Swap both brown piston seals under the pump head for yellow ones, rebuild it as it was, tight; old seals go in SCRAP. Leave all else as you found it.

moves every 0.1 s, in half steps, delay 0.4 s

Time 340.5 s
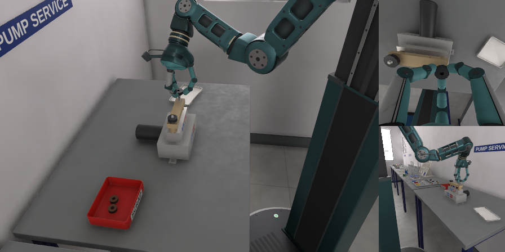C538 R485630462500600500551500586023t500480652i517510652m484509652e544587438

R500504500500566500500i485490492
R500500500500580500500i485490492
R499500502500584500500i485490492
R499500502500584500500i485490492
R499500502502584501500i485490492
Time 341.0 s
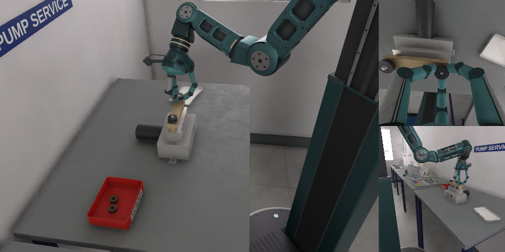C538 R485634462500600500559500580023t500480652i517510652m483510652e546589436

R500500503502584501500t500512495i486490492
R500500503502578501500i485490492
R500500503500550500500i486490492
R500500503500518500500i486490492
Ri486490492
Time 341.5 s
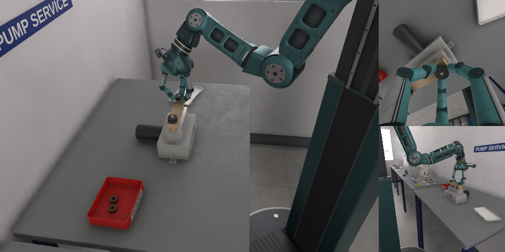C538 R485634462500600500599500517023t500480652i517510652m483510652e554593429

Ri485490492
Rt500509496i489492494m512493494
Rt500503499i496497498m504498498
Rt500499500i501500500m499500500
Rt500499500
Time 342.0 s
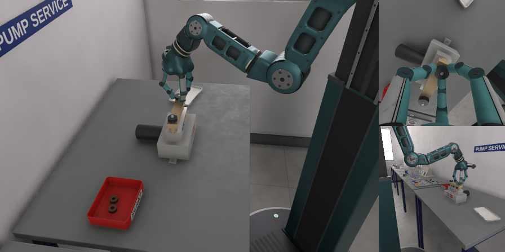C538 R485634462499600500598501479023t500480652i517510652m483510652e556594425

Rt500498500i502501500m499501500
Rt500498500i502501500m499501500
Rt500494500i505503500m495503499
Rt500493500i506504500m492504499
hold
Rm497502500
R501498498i502501500
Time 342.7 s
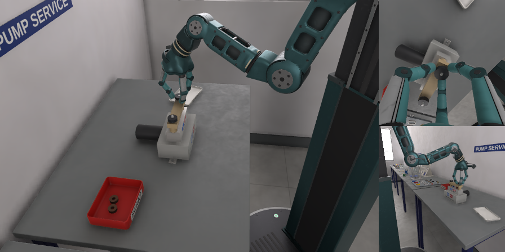C538 R485634463499600500598501480030t500476652i520511652m480512653e556594425

R504494498500496500500
R510490500500490500500
R526494512498488499500
R542498525498486499500
R552500517500486500500t500501500
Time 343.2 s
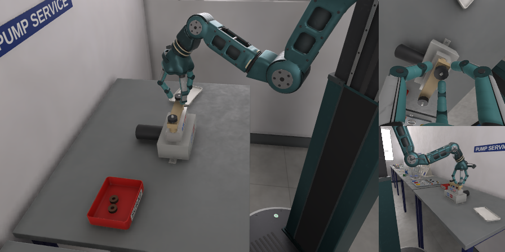C538 R485634463499600500598501480044t500470652i526515652m473515652e556594425

R556502500501488498500
R540502475500488497500t500506498
R513502454498486499500t500506498
R477500452498486499500
R450502467500486500500t500500501
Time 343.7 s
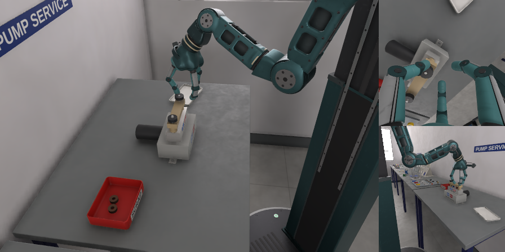C538 R493633467499600500600501491048t500465654i526515652m473515652e560595426

R443500499500486500500t500497502
R454500527500486500500t500492503
R484500551500488500500t500491503
R518502559500490500500t500494502
R544502544499488502500
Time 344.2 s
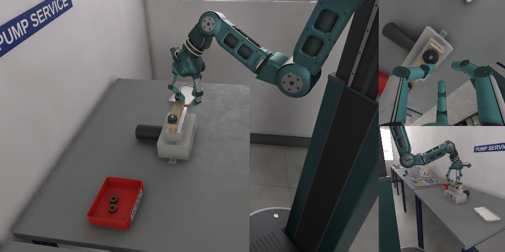C538 R492633458500600500600500503039t500477650i526515652m473515652e562596423

R557500518500488500500
R545500484500488500500t500506498
R522502459500486500500t500507498
R487502445498486499500t500504498
R460502454501486498500t500499500
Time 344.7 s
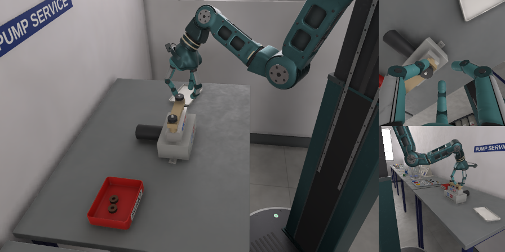C538 R492633468500600500599500515049t500462654i526515652m473515652e557594429

R446502481500486500500t500495502
R448500515499486502500t500492503
R472500546500488500500t500492503
R504502561500488500500t500495501
R534500551500488500500t500498500
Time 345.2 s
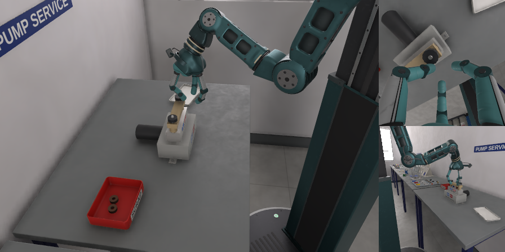C538 R493633459500600500596499526040t500476650i526515652m473515652e560595426

R551500529500488500500t500502499
R546500495500488500500t500506499
R530502465498486499500t500508499
R500502444498486499500
R471500445500486500500
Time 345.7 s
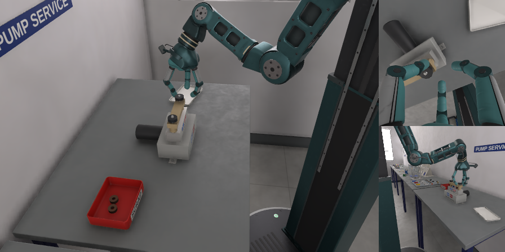C538 R491633470500600500593500537050t500462654i526515652m473515652e554592433

R452502468500486500500
R446500501500486500500t500491502
R462500539500488500500t500490503
R487502563500488500500t500493501
R512502563500488500500t500498500
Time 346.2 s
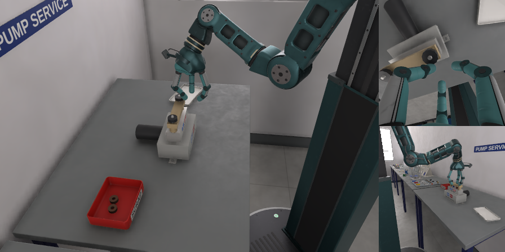C538 R493633461500600500588500548039t500478650i526515652m473515652e557594429

R525500547500488500500t500503499
R494498521500488500500t500504500
R459498494502488501500t500504499
R463504454
R490510427500498500500
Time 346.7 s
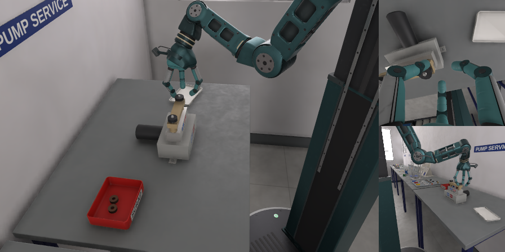C538 R488634472500600500581500558048t500464653i526515652m473515652e550590437

R505506444t500501500
hold
R504498498
hold
hold
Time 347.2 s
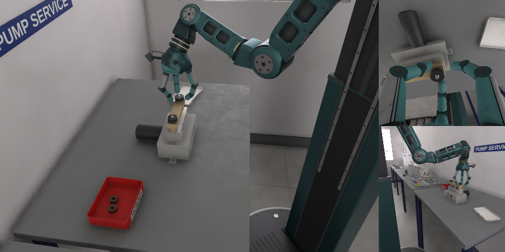C538 R484635463500600500577500563045t500469652i526515652m473515652e548590436

hold
R498500499
hold
hold
hold
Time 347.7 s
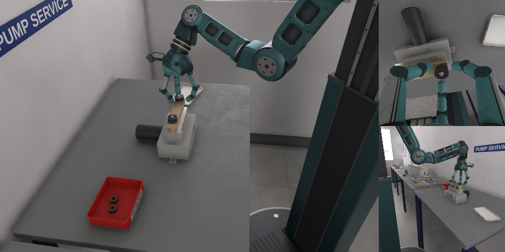C538 R484635463500600500578500563044t500470652i526515652m473515652e549590434

hold
R503496502500496500500
R505492509500490500500
R505492529500490500500
R509498547500490500500
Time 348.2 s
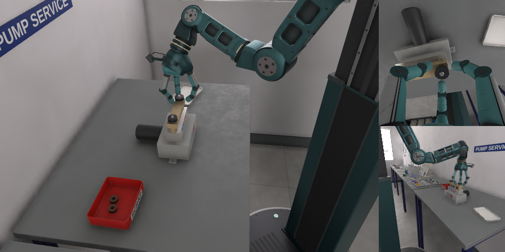C538 R484635462500600500578500563044t500470652i526515652m473515652e549590434

R521500551500490500500
R535502542501490498500
R543502513500490497500t500506498
R541502479498488499500t500506498
R522500449498488499500
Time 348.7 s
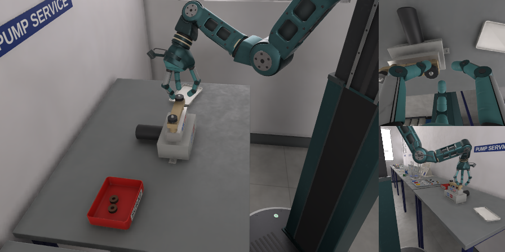C538 R486633469499600500572500569047t500466653i526515652m473515652e547589438

R495500438500488500500t500499501
R465500453500488500500
R449504481500488500500t500490504
R450504522500490500500t500489504
R465504552500490500500t500491503
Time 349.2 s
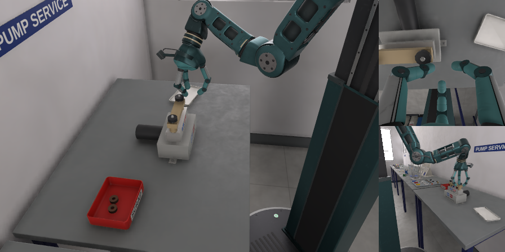C538 R494633468500600500566500575039t500478649i526515652m473515652e551590437

R491502564500490500500t500496501
R507500553502490501500t500501500
R487498517502490501500t500503499
R463498479503490500500t500504499
R481504443501494498500t500504499
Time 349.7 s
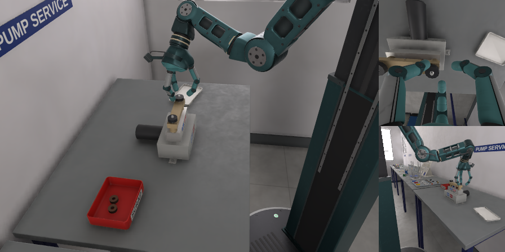C538 R484634469500600499557500582048t500465654i526515652m473515652e544587440

R515508428
R523506450
R515500481
hold
hold
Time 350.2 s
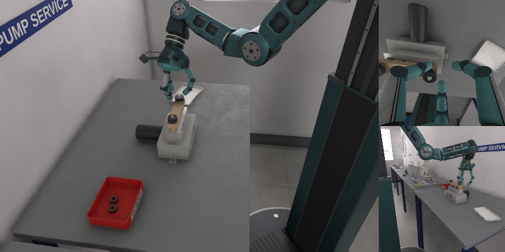C538 R482634467501600500551500586045t500469653i526515652m473515652e540584442

hold
hold
R498500499t500506499i496498500m503498500
Rt500506499
Rt500505500i496498500m503498500
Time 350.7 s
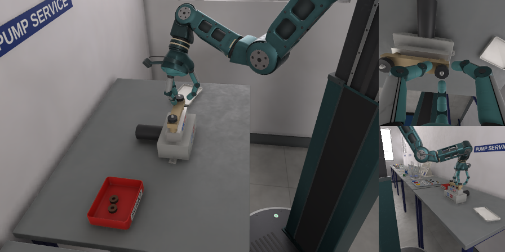C538 R485635463500600500551500586045t500469653i526515652m473515652e545588437

Rt500504500i496498500m503498500
Rt500504500i496498500m503498500
Rt500504500i496498500m503498500
Rt500504500i496498500m503498500
Rt500504500i496498500m503498500
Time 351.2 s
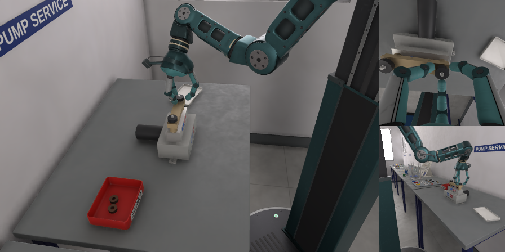C538 R484635462500600500551500586035t500476652i522513652m477514652e544587437

Rt500499500i496498500m504498500
Rt500508497i490494495m509495496
Rt500525486i470483479m529483480
Rt500538473i457475458m542475460
Rt500538472i457475457m543475458
Rt500539469i456474451m546474452
